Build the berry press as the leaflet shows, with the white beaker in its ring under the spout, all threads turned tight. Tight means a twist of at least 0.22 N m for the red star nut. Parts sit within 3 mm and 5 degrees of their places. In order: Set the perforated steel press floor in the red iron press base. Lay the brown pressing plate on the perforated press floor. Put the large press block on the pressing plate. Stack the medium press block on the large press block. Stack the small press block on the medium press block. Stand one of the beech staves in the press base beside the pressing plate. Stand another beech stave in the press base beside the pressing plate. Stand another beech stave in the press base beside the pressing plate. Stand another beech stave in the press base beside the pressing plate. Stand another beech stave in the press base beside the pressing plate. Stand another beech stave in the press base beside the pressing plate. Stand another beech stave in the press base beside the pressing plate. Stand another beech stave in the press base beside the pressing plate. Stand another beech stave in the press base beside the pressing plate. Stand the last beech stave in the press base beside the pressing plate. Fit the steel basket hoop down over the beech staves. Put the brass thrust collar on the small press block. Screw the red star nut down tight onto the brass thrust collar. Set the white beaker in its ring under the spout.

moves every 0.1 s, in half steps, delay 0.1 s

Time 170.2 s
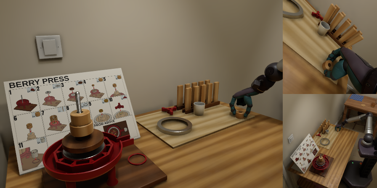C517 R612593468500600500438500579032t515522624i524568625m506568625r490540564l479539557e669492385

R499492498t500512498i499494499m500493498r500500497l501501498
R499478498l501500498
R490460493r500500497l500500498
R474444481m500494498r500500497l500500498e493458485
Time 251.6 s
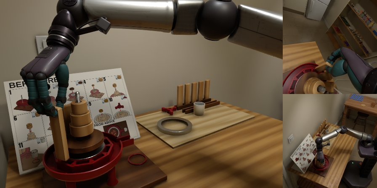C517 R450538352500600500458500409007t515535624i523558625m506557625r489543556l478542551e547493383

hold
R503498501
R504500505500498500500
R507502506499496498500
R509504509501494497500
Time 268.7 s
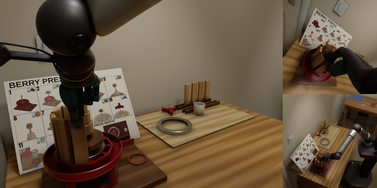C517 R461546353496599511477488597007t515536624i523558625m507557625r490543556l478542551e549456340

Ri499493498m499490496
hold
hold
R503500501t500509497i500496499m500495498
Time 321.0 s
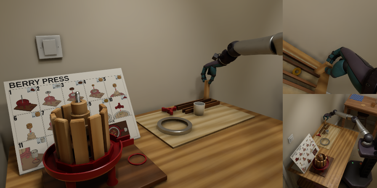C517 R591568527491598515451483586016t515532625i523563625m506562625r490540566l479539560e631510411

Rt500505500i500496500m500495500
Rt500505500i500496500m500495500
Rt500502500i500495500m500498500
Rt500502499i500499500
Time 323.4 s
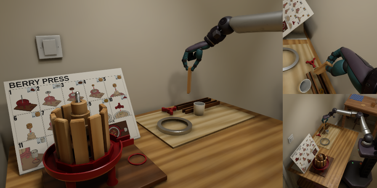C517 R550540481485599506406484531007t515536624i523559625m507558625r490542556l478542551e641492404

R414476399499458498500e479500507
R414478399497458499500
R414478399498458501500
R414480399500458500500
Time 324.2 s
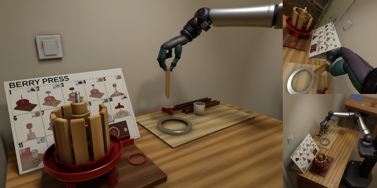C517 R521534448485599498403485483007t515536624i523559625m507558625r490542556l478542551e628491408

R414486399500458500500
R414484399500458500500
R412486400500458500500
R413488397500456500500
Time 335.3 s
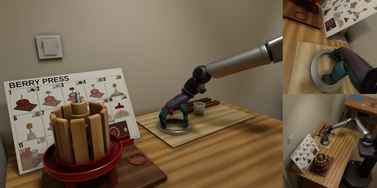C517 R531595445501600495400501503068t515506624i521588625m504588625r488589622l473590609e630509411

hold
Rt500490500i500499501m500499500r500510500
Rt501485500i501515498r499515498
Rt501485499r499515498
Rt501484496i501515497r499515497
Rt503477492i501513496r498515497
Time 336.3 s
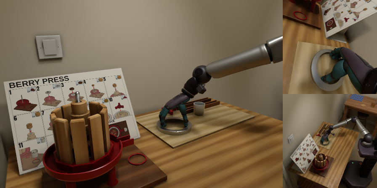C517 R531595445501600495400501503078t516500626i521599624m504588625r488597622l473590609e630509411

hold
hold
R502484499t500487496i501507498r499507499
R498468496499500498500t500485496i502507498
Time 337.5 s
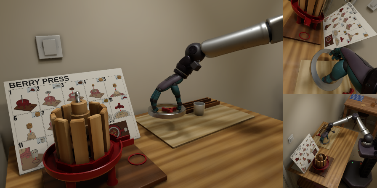C517 R518566430502600495400502493079t512498625i522598625m504588625r486595623l473590609e624490408

R435414424500486500500
R433416425500486500500
R432418423500488500500
R431420422500488500500
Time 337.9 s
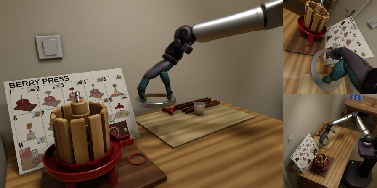C517 R507553419503600495401502486079t512498625i522598625m504588625r486595623l473590609e615482406

R430422420500486500500e441468487
R430424420500486500500e439474486
R430426420500486500500e436476485
R428428419501486502500
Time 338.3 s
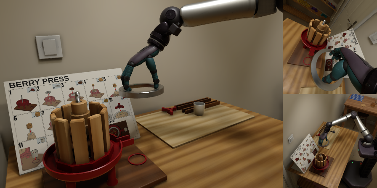C517 R493538403504600495403503477079t512498625i522598625m504588625r486595623l473590609e604476404

R426432415499486503500
R425436413498486501500
R424442412500486500500
R422446412500486500500e412494472
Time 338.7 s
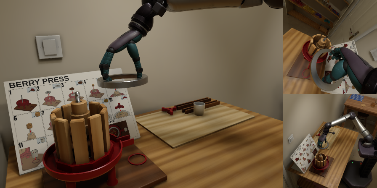C517 R481528390504600495405502469079t512498625i522598625m504588625r486595623l473590609e591472399

R421458409501484502500e410504471
R422472411501484502500e407512470
R430496420500484500500
R443516434500486500500
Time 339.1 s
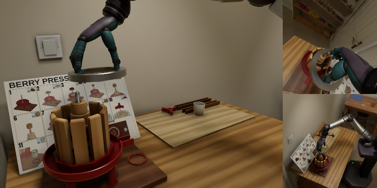C517 R467522375504600496408502460079t512498625i522598625m504588625r486595623l473590609e575474394

R461538454
R476550471501494502500
R489548485
R497536493
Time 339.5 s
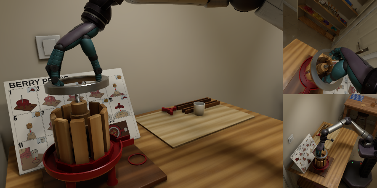C517 R459530367505600496411503455079t512498625i522598625m504588625r486595623l473590609e568477393

R503520497
hold
hold
hold
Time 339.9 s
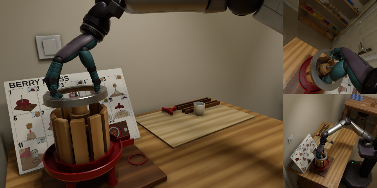C517 R459533366504600496411502455079t512498625i522598625m504588625r486595623l473590609e568478393

hold
hold
hold
R505496502
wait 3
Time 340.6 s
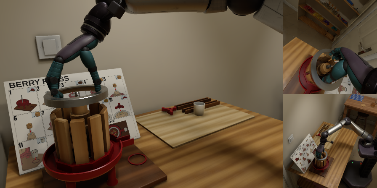C517 R459533366504600496411502455079t512498625i522598625m504588625r486595623l473590609e568478393

hold
R503510501501502502500
R503524503503502503500
R503534503503504503500
R503536503503502503500
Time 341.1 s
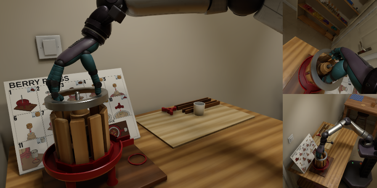C517 R459536367503600498410502456079t512498625i522598625m504588625r486595623l473590609e569479394

R503530501503502503500
R503524501
R503518501e499512507
R504516500
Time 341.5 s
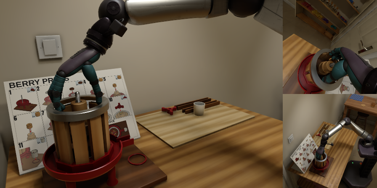C517 R459542367502600499410502457079t512498625i522598625m504588625r486595623l473590609e569480394

R504514498
R504512498
R504514498t500487496i498507498r502507499
Rt500485495i497507498r503507499
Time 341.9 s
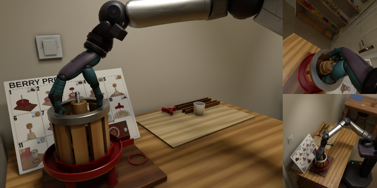C517 R459543367503600499410502457080t512497624i522596625m504588625r486594623l473590609e568480395

Rt500484495i497507498r503507499
Rr502507499
R502498499500500500500t500485496i499507499r500507499
Rt499486496i500507499r499507499
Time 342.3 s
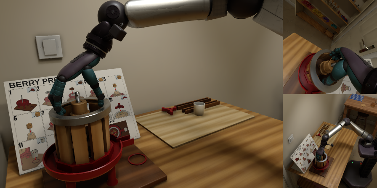C517 R459543367504600500410504457082t510494623i520595625m504588625r489593623l473590609e568480394

Rt498485495i501507498r498507499
Ri503507499r497507499
Rt499485495i504507499r496507499
Rt501485495i504506499
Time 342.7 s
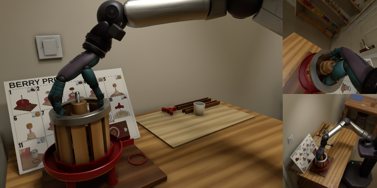C517 R459543367504600500410503457082t508494623i520594625m504588625r489592623l473590609e568480394

R503490501
R503478501t502485495r496507499
R504464500r496507499
R504454500
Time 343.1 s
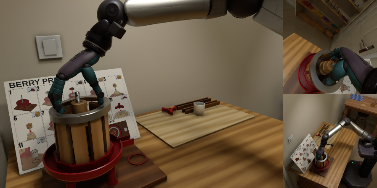C517 R459540367504600500410503457082t509493623i521593625m504588625r488592623l473590609e568479394

R504452500r497507499
R503456501
R502470499
hold
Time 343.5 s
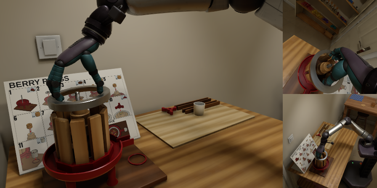C517 R459533367503600500410503457082t509493623i521593625m504588625r488591623l473590609e569476392

hold
hold
hold
hold
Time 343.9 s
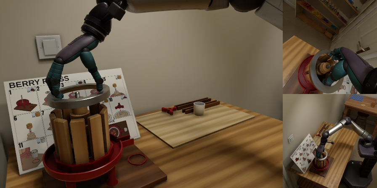C517 R459533367503600500410503457082t509493623i521593625m504588625r488591623l473590609e569476392

hold
hold
hold
R502510499500502504500
R500522500497504508500
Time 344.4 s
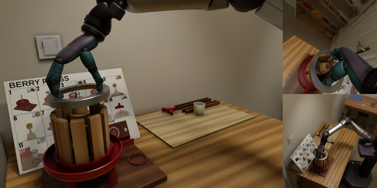C517 R459533367503600500410502457082t509493623i521593625m504588625r488591623l473590609e569476392

R500534500497506508500
R498534501497506508500
R499530498
R502522499e501518511
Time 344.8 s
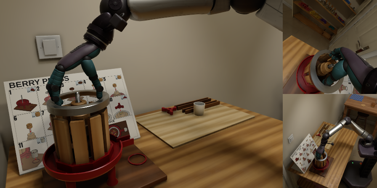C517 R458539367499600498408498460082t509493623i521593625m504588625r488591623l473590609e570478394

R504518498e500516509
R504514498e499514507
R502514499e497510503
R502512499e496508502
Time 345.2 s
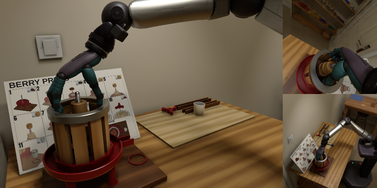C517 R458542366498600498408497460082t509493623i521593625m504588625r488591623l473590609e570480395

R503514501t501492498i501507499r499507499e497508503
R503514501t501492498i501507499r499507499e500508504
Re503508505
Rr498507499
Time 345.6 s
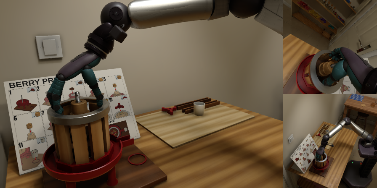C517 R458543366499600499408499460082t509492623i521592625m504588625r488591623l473590609e569480395

R502498499500500500500
Rt501495499r497507499
R502498499
Ri502507499
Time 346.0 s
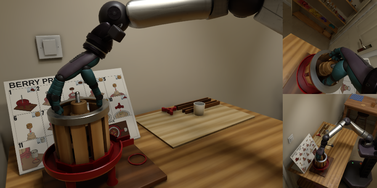C517 R458543366501600499408500460082t509494623i521594625m504588625r488592623l473590609e569479394

Ri503507499r497507499
hold
R503492501i504506499
R503480501t500493498i504506499r498507499
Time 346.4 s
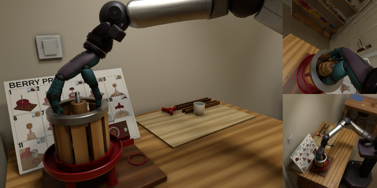C517 R458542366500600499408500460081t509496624i521596625m504588625r487594622l473590609e569479394

R503464501
R504452498i502507499
R504452498r499507499
R503458501i500507498
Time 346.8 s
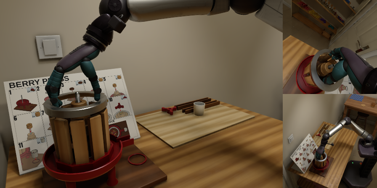C517 R458536366500600499408499460080t509498624i522597625m504588625r487596622l473590609e570477393

R503470501i499507498
Ri498507498r499507499
Ri498507498
hold
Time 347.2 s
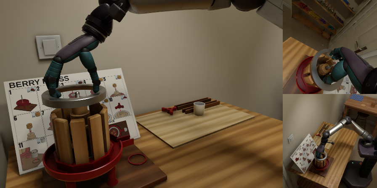C517 R458533366500600499408499460079t509499624i520599625m504588625r487597622l473590609e570476393

hold
hold
hold
R504510500
R507524501
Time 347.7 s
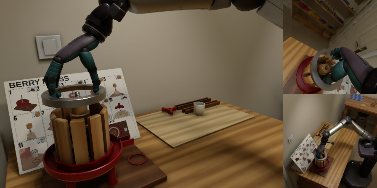C517 R458533366499600499408499460079t509499624i520599624m504588625r487597622l473590609e570476393

R510534502500498500500
R510536502
R507530501e499520512
R506524499
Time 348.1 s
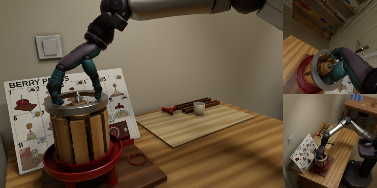C517 R459540367500600499409499460079t509499624i520599624m504588625r487597622l473590609e570478394

R504518500
R503514501500500500500
R503514501
R502512499
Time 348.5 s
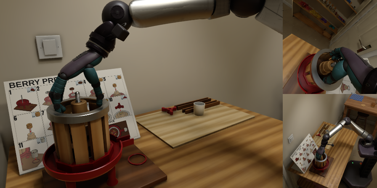C517 R459543367500600499409499460079t509499624i520599624m504588625r487597622l473590609e570480395

R502508499
hold
hold
R504500500t506503500i501492501r500497499
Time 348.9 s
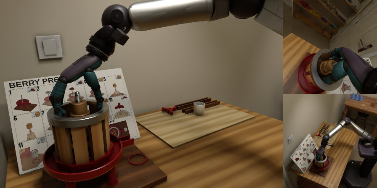C517 R459544367500600499409500460079t509499624i520599624m504588625r487597622l473590609e570480395

Rr500491499
Rt506504501i501492501
Rt502506500i500494500r500495500
Rt501505501i500498500m500499500
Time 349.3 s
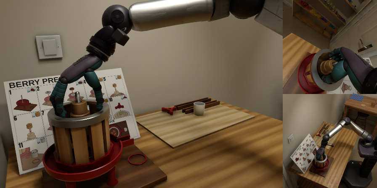C517 R459544367500600499409499460071t515503624i521590625m504588625r487588622l473590609e570480396

Rt501510500i500496500m500497500
Rt500503500i500498500m500499500
Rt500499500m500501500
hold
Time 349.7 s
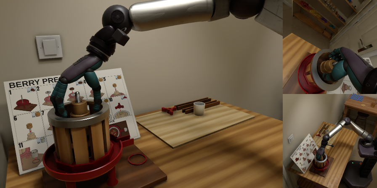C517 R459545367500600499409499460063t515509624i521587625m504586625r487588622l473590609e570480396

R504496500t500503500i500495500m500496500r500495500l500495500
R504484500t500505500i500497500m500498500r500494500
R504466500t500503500i500496500m500496500r500496500l500496500
R502440499t500502500i500498500m500499500r500498500
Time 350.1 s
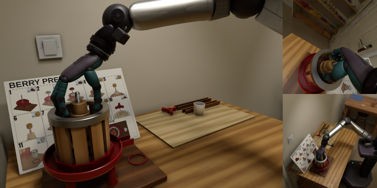C517 R460541367500600498409499459058t515511625i521583625m504584625r487583622l473585609e571479395

R503420501t500508499i500494500m500497500
R505416502t500502500i500498500m500499500
R510428507499502498500t500499500i500501500
R518450520499510498500e520482500
